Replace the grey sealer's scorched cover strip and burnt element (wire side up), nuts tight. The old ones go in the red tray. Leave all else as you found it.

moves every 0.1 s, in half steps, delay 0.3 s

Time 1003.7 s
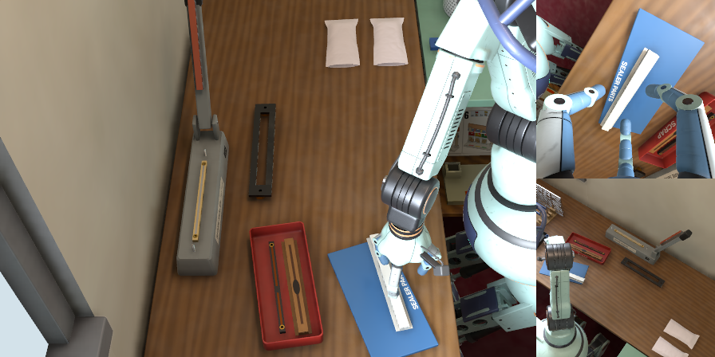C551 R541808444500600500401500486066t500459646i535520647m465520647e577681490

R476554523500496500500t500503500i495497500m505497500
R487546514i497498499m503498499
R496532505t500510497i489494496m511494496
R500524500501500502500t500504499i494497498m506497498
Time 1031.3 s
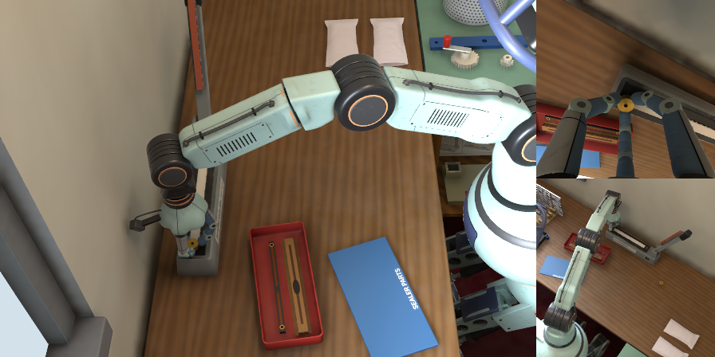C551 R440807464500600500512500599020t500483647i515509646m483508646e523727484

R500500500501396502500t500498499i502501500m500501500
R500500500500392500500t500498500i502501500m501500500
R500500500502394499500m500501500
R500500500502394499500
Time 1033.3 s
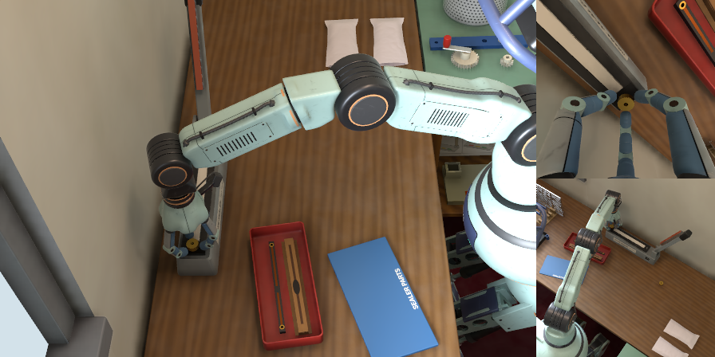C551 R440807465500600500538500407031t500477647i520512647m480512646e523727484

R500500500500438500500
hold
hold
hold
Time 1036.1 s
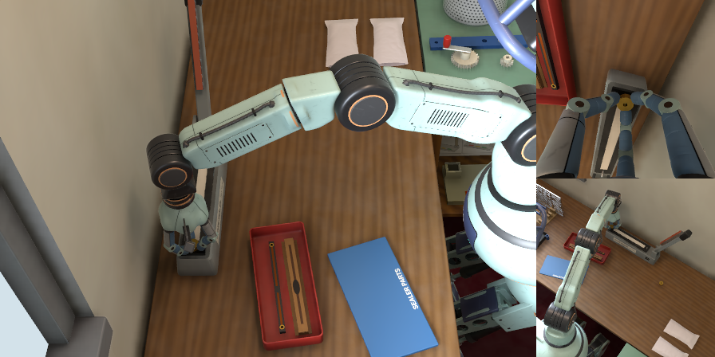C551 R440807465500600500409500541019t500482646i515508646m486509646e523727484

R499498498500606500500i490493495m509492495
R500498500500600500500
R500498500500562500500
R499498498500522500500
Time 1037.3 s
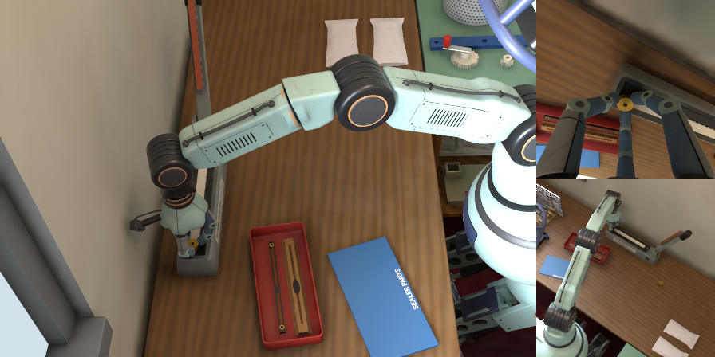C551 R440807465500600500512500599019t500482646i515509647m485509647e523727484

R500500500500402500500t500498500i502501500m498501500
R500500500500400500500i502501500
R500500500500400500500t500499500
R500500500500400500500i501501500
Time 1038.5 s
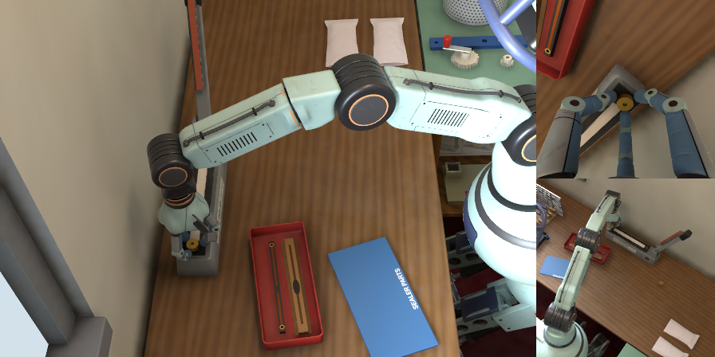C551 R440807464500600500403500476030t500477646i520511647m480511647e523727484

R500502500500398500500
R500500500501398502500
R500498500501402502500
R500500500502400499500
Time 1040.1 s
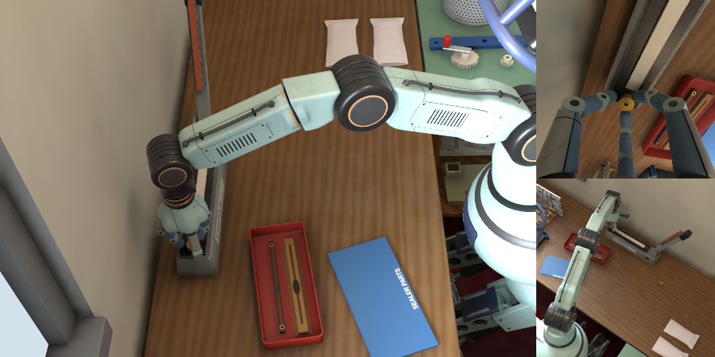C551 R440807465500600500599500486030t500477646i520511647m480511647e523727484

R500500500500510500500t500505500i495497500
R500500500500516500500t500506500i494497500m505497500
R500500500500548500500t500506499i499500499m501499499
R500502500500582500500t500502499i496498498m503498498
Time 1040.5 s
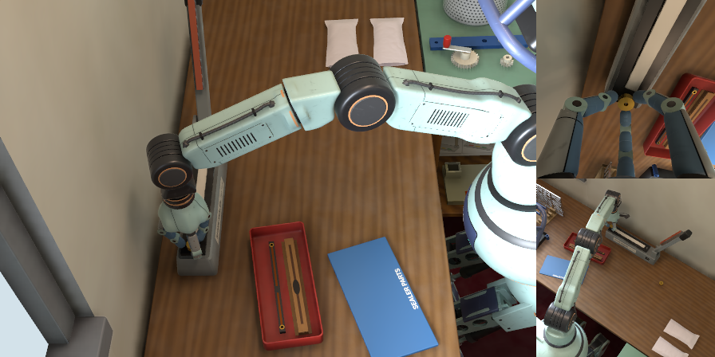C551 R440807465500600500599500483024t500479647i517510647m483510647e523727484

R500502500500598500500t500504497i491496495m507495496
R502500499500602500500t500507496i487493494m511493495
R500500500500600500500t500509496i486493493m512492494
R500500500500602500500i487494494m512493494
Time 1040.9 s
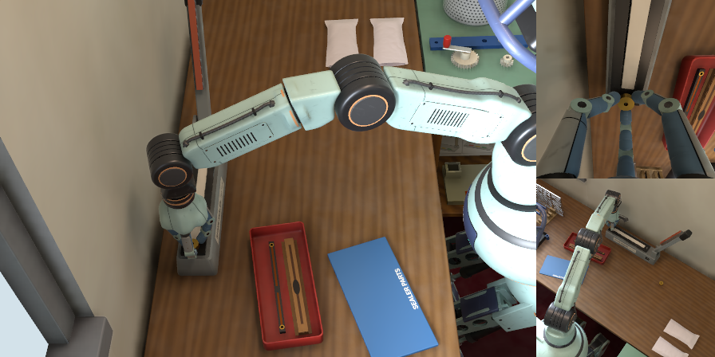C551 R440807465500600500586500449021t500483647i517509648m484510647e523727484

R500500500500602500500
R500500500500600500500
R500500500500600500500
R500500500500602500500
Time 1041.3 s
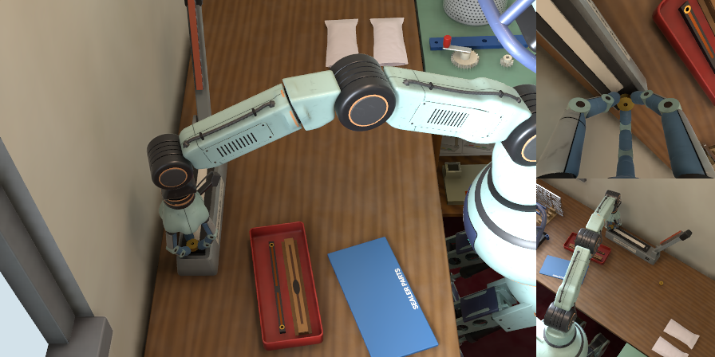C551 R440807465500600500525500403019t500482647i515508647m485508647e523727484

R500500500498602501500
R500500500498600501500
R500500500500602500500
R500500500499602498500
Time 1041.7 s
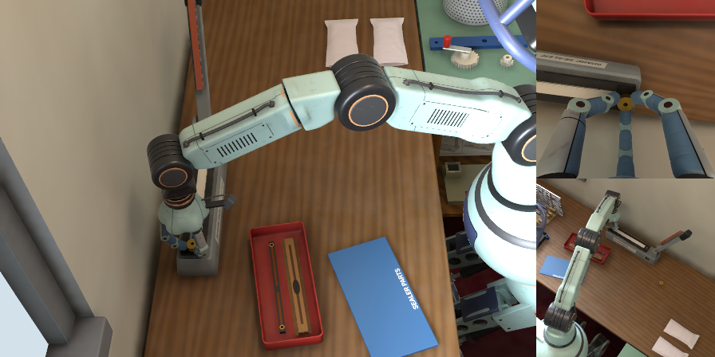C551 R440807465500600500451500413019t500482647i515508647m485508647e523727484

R500500500500602500500
R500500500500600500500
R499498498500600500500
R499500498500602500500
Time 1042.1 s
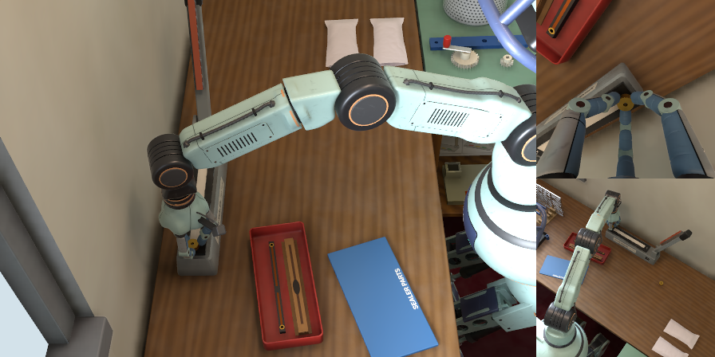C551 R440807465500600500404500472019t500482647i515508647m485508647e523727484

R500500500498600501500
R500498500498602501500
R499500498500602500500
R499500498500602500500
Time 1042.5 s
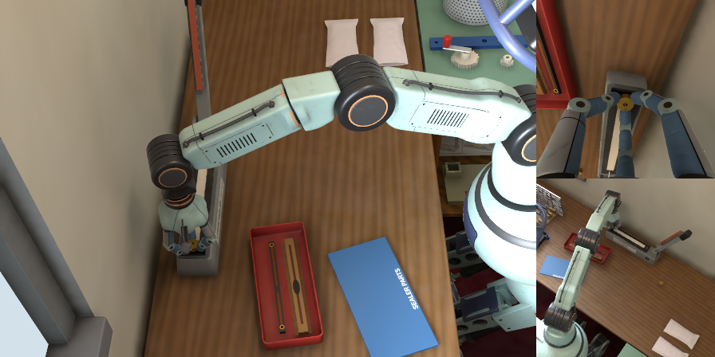C551 R440807465500600500412500547018t500482647i515508647m485508647e523727484

R500498500500602500500
R500498500500594500500
R499500498500558500500
R499500498500522500500
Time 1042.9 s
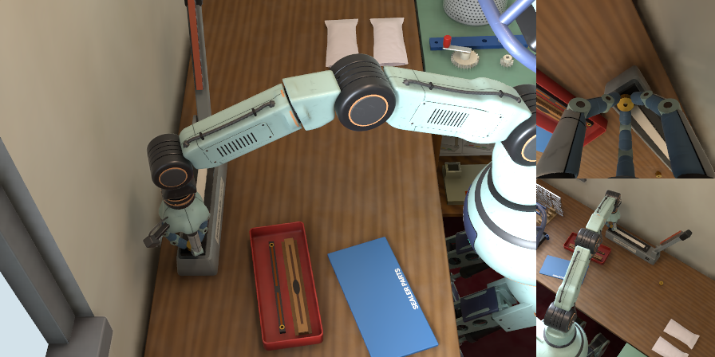C551 R440807465500600500470500595019t500483646i515509647m485508647e523727484

R500498500i490494495m511494495
Ri489493494m512493494
R500500500500498500500t500506497i491495496m509495496
R500500500500494500500t500502499i497498499m503498499
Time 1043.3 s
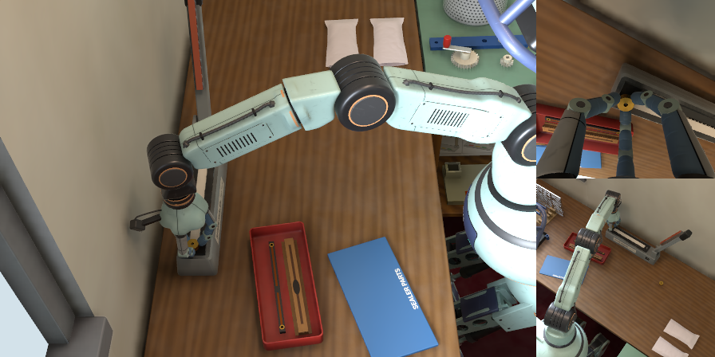C551 R440807465500600500515500599018t500483646i515509647m485509647e523727484

R500500500500492500500t500499500i501501500m499501500
R500500500500488500500t500497500i503502500m497502500
R500500500500478500500t500495500i504502500m496503500
R500500500500444500500t500494500i505503499m496503499
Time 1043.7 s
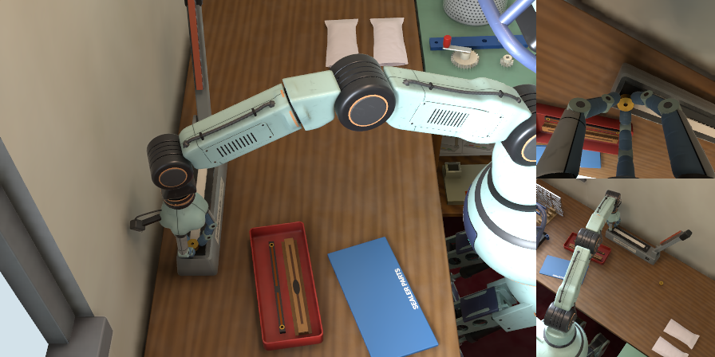C551 R440807465500600500513500599019t500482647i515509647m485509647e523727484

R500500500500410500500t500497500i503502499
R500500500500398500500
R500500500500396500500
R500500500500394500500
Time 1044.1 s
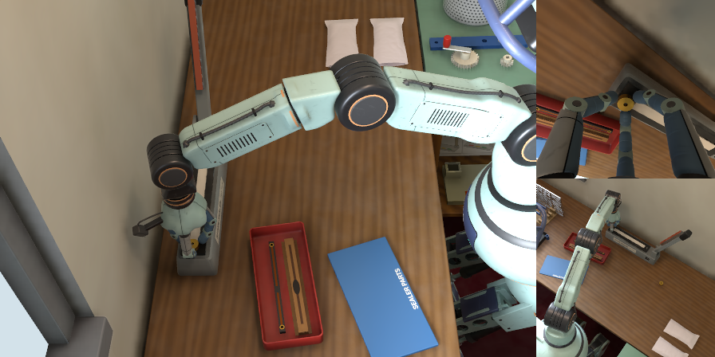C551 R440807465500600500490500599028t500478647i519511647m481511647e523727484

R500500500500394500500
R500500500500394500500i500499500m501500500
R500500500500396500500
R500500500500392500500
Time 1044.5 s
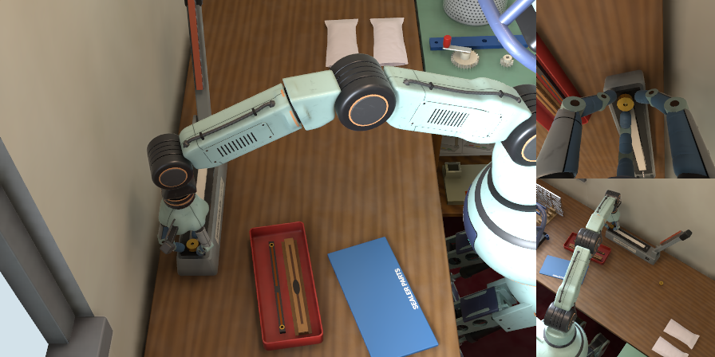C551 R440807465500600500422500562032t500477647i520512646m479512646e523727484

R500500500500394500500
R500500500500394500500
R500500500500392500500
R500500500500394500500
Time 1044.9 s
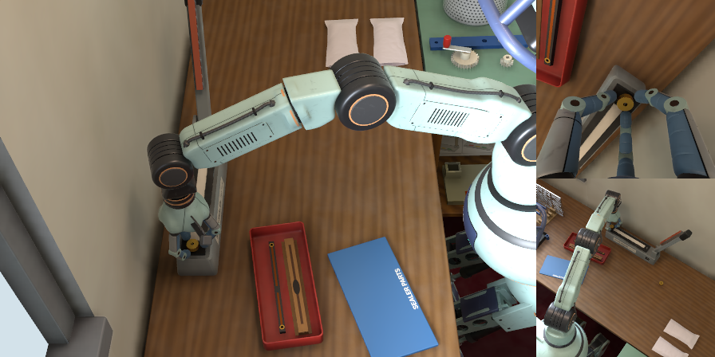C551 R440807465500600500401500486031t500477647i520511646m480512646e523727484

R500500500500394500500
R500500500501394502500
R500500500501394502500
R500500500502394499500
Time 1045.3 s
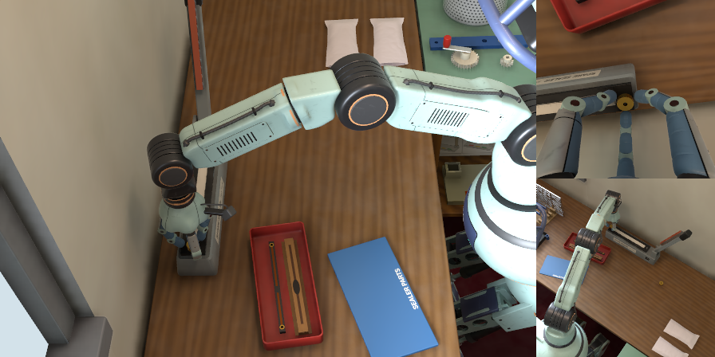C551 R440807465500600500442500419031t500477647i520511646m480512646e523727484

R500502500502392499500
R499502498500394500500
R500498500500400500500
R500498500500438500500
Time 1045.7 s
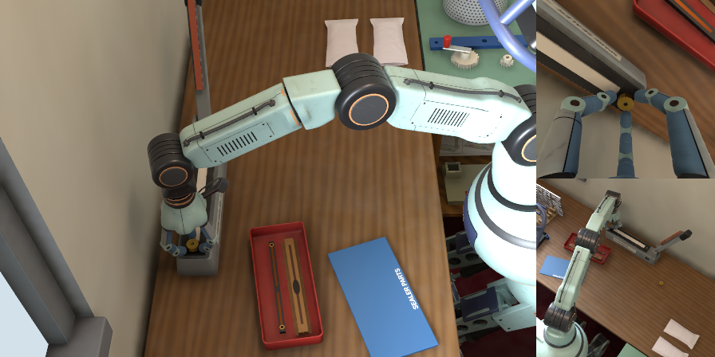C551 R440807465500600500519500402031t500477647i520511646m480512646e523727484

R500500500500480500500
hold
hold
R500500500500504500500t500505500i496498500m503498500
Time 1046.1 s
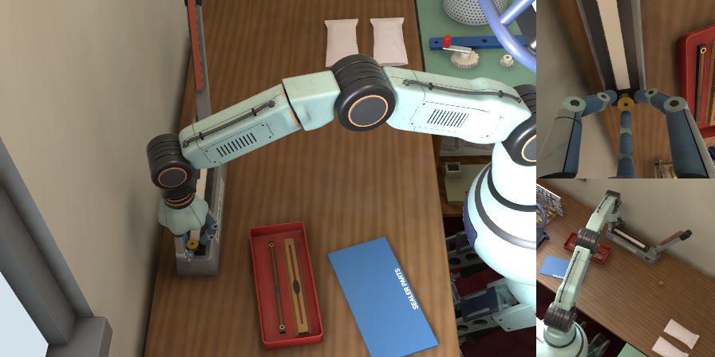C551 R440807465500600500576500435031t500477647i520511646m480512646e523727484

R500500500500508500500
R500500500500510500500t500505500m503497500
R500500500500516500500t500505500i496498500m504497500
R500500500500548500500t500503500i496498500
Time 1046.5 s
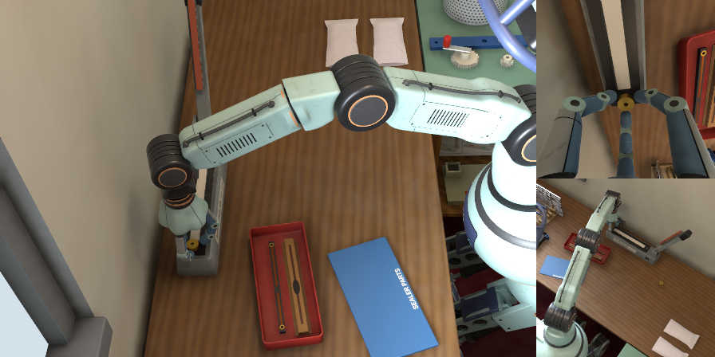C551 R440807465500600500576500435030t500477647i520511646m480512646e523727484

R500500500500584500500t500500499i500501500m504498500
R500500500500602500500t500504498i496498498m503498498
R500502500500602500500t500507497i492496496m507496496
R500502500500604500500t500511496i488493494m510493494
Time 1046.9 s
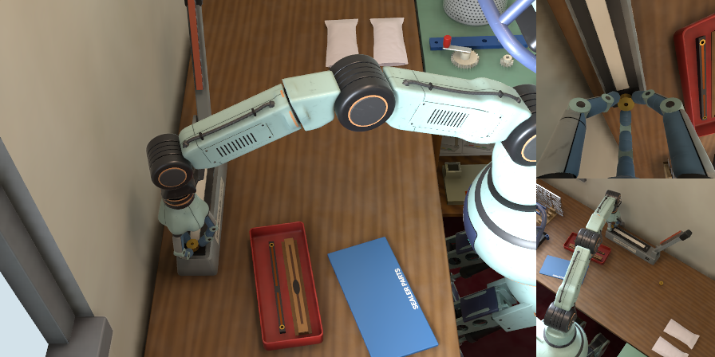C551 R440807465500600500562500421021t500482647i517509647m484509647e523727484

R502500499500604500500
R502500499500602500500t500509496m508493495
R499500498500604500500i489495495
R499500498498604501500
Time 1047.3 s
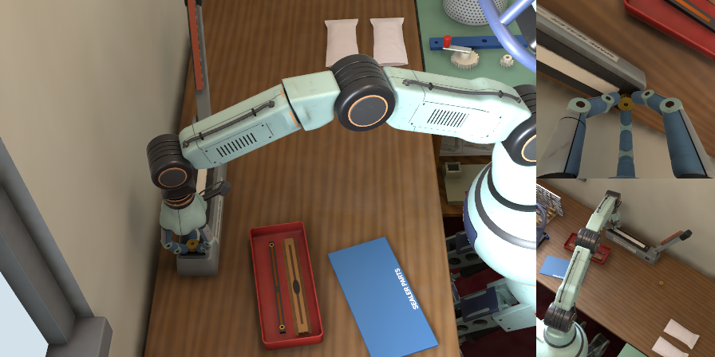C551 R440807465500600500488500401019t500483646i516509646m486509646e523727484

R500500500498602501500
R500500500500602500500
R499500498500604500500
R499500498500602500500
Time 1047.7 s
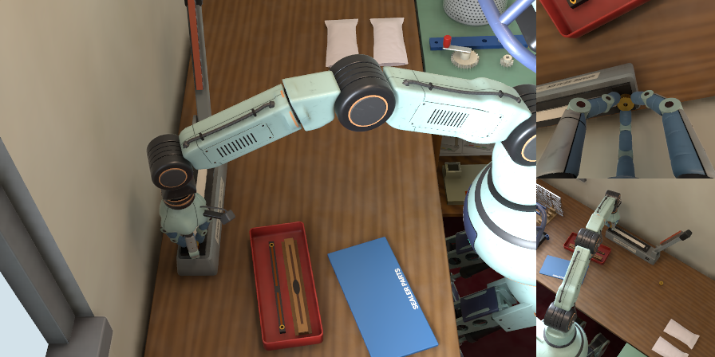C551 R440807465500600500421500439019t500483647i515508646m485508646e523727484

R500498500500602500500
R500500500500604500500
R500500500498604501500i491494495
R500498500498604501500
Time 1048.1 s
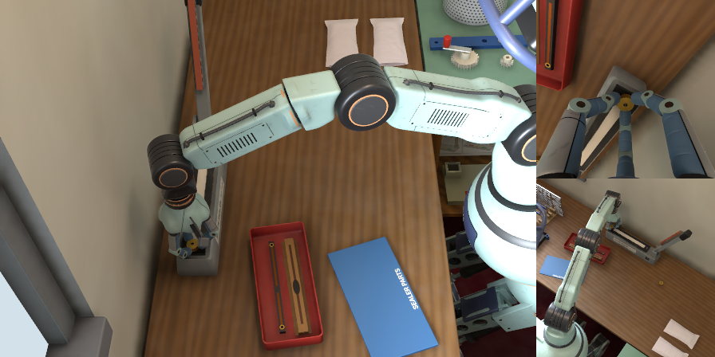C551 R440807465500600500401500512019t500483647i515509646m485508646e523727484

R500498500500604500500
R499500498500604500500
R500500500500596500500
R500498500500560500500
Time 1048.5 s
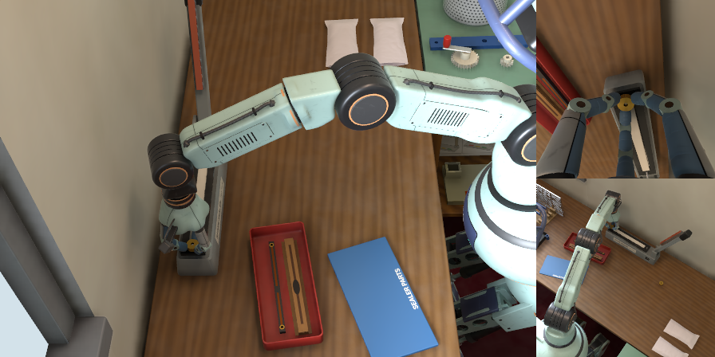C551 R441807465500600500439500579019t500483646i515509646m485509646e523727484

hold
hold
R500498500500500500500
hold
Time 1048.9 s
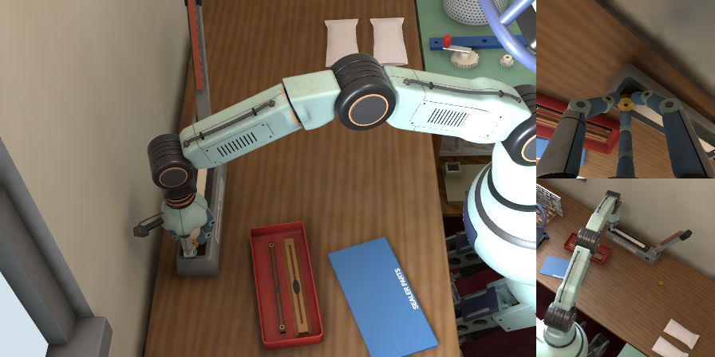C551 R441807465500600500499500600019t500483646i515509646m485509646e523727484

Rt500507497i493495496m507495496
Rt500502499i498498499m502498499
R500496500t500499500i501501500m499501500
R500494500t500497500i503502500m497501500
R500492500t500495500i504502500m496502500
R500482500t500491500i507504500m492504500
R502474504500498500500t500493500i505503500m495503500
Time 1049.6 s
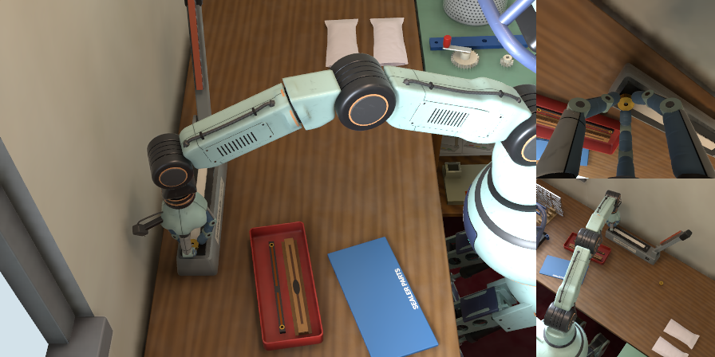C551 R440807465500600500500500600022t500482647i517509646m484509646e523727484

R511476521500490500500
R521484545499480498500t500499500
R534490570499468498500
R542496586499460498500
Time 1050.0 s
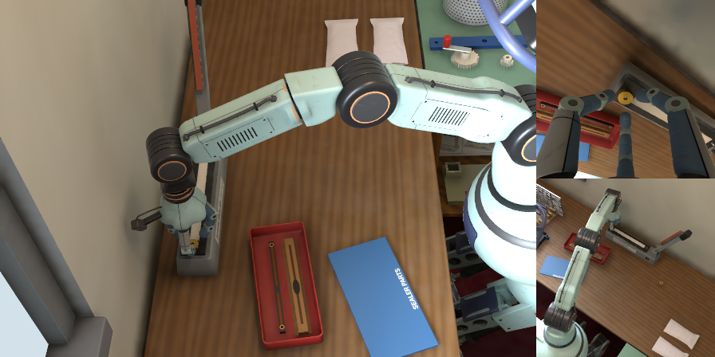C551 R441802465500600500498500600036t500474647i522513646m478513646e524726484

R545500594498456496500m499501501
R545502594498456496500
R544504594498456496500
R545506596500454496500
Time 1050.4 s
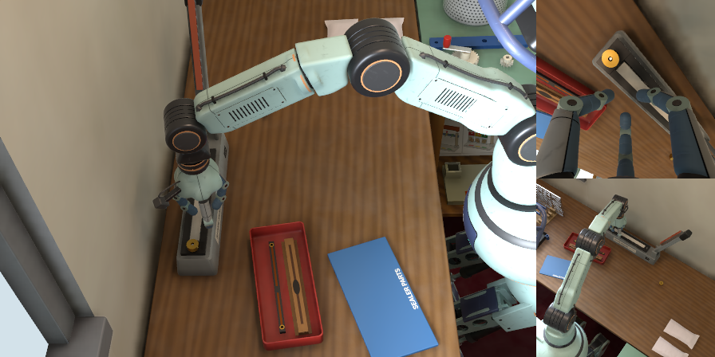C551 R449801482501600499473501596037t500473647i523513646m477513646e530715492

R543508593498454496500
R541508594498454496500
R541510594498454496500
R540512596496452497500
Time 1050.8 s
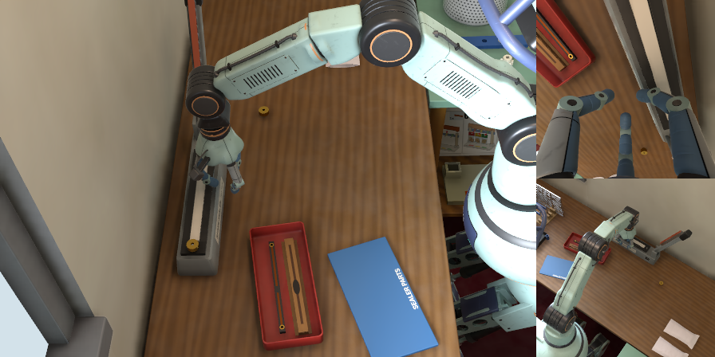C551 R459802502504600498442504581038t500473647i523513646m476514647e536707501

R540514596496450497500
R537516595496450497500
R535518595496452497500
R533520595496450497500
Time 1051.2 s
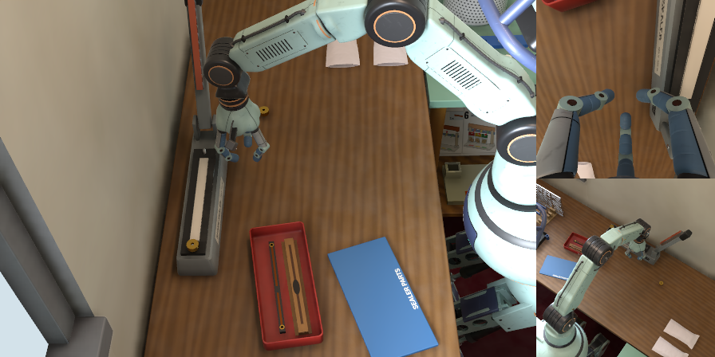C551 R468804524507600497417507555038t500473647i523513646m476514647e540703509

R529520597496450497500
R523522598495450498500
R511524597495450498500
R500524597495450498500
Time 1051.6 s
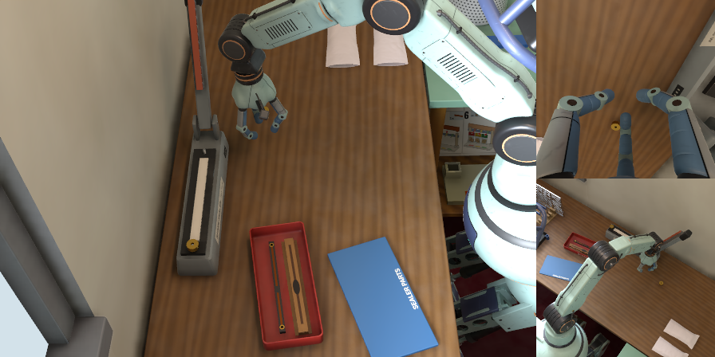C551 R476808545509599496403510520038t500473647i523513646m476514647e541704518

R488516578495458498500
R482510556496468497500
R486506530499482498500
hold
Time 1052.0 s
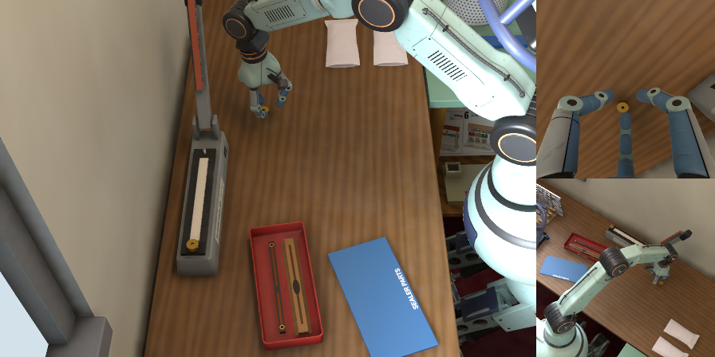C551 R478813566512599495402511483038t500473647i523513646m476514647e538711529

hold
R500498500501500502500
hold
R500504500
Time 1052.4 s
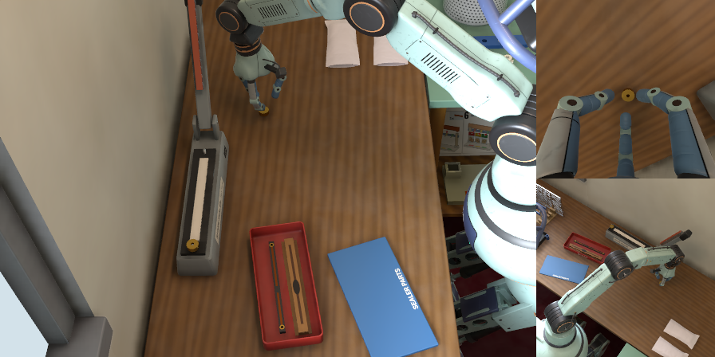C551 R476814572514599495405512471038t500473647i523513646m476514647e535718534

R496520500
R491534500
R491536500
R497530499
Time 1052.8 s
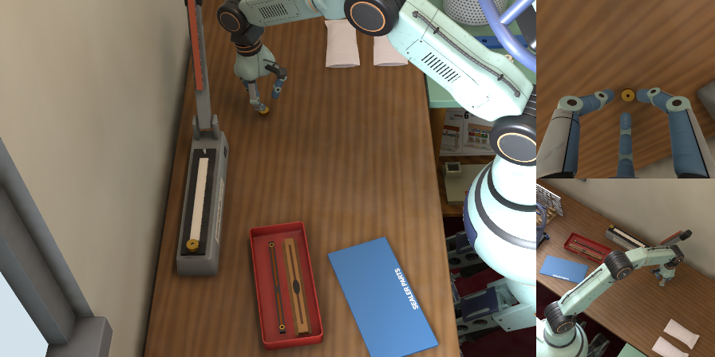C551 R476815572513599495405511471038t500473647i523513646m476514647e536718533

R500524500
R500520500
R500512500
hold
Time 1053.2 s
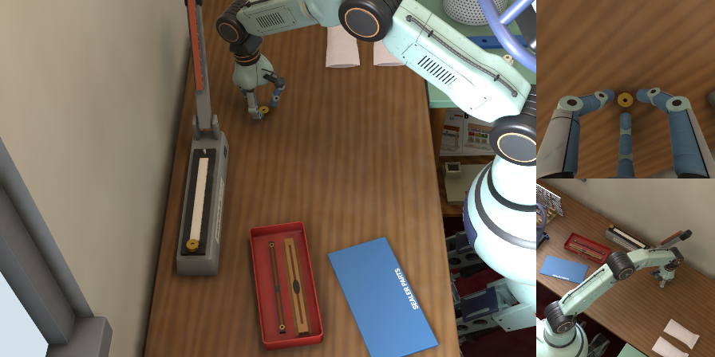C551 R474822572513599495405511471038t500473647i523513646m476514647e533722534

hold
hold
Rt500505500i496498500m505497500
R500502500
Rt500505500m505497500
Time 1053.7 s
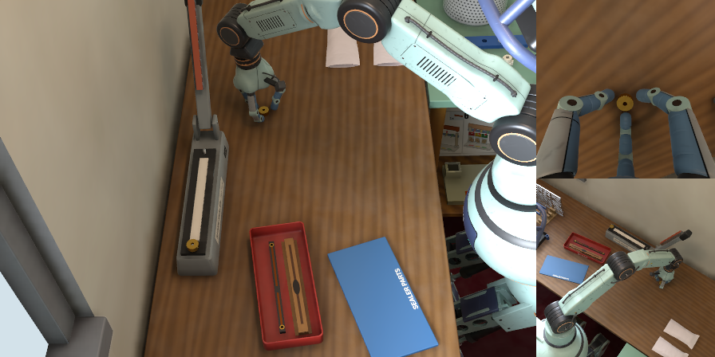C551 R474824572513599495405511471038t500473647i523513646m477514647e533723535

R500500500t500505500i496498500m505497500
Rt500505500i496498500m505497500
R500496500t500505500i496498500m505497500
R502488499500498500500t500500499i496498500m505497500
